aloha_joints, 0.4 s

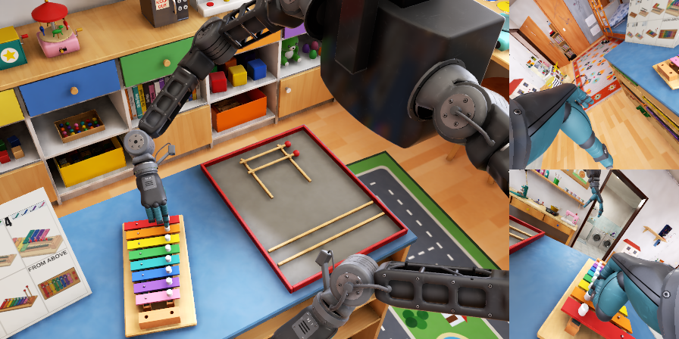R joints 28 49 -60 71 130 -49 -98, 464 -231 67, 1 35 -94, 26 90 34, 0, tips 21 44 80, 17 48 125, 6 44 75, -10 40 66. L joints 33 83 -62 130 30 -52 67, 430 318 239, 0 0 -100, -100 0 0, 96, tips 15 12 123, 21 -106 124, 4 -106 125, -13 -107 122. Torso joints 510. Camera 716 665 1171, -36 -61 -71, -86 50 1
[0.569, 1.445, -1.087, 2.271, 0.522, -0.907, 1.167, 1.00, 0.015, 0.012, 0.123, 0.021, -0.106, 0.124, 0.004, -0.106, 0.125, -0.013, -0.107, 0.122, 0.491, 0.852, -1.051, 1.247, 2.278, -0.856, -1.718, 0.00, 0.021, 0.044, 0.080, 0.017, 0.048, 0.125, 0.006, 0.044, 0.075, -0.010, 0.040, 0.066, 0.510]

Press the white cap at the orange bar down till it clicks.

[0.570, 1.446, -1.086, 2.272, 0.524, -0.909, 1.166, 1.00, 0.015, 0.012, 0.123, 0.021, -0.106, 0.124, 0.004, -0.106, 0.125, -0.013, -0.107, 0.122, 0.483, 0.899, -1.040, 1.292, 2.269, -0.858, -1.696, 0.00, 0.021, 0.045, 0.081, 0.017, 0.047, 0.125, 0.006, 0.044, 0.075, -0.010, 0.041, 0.066, 0.509]
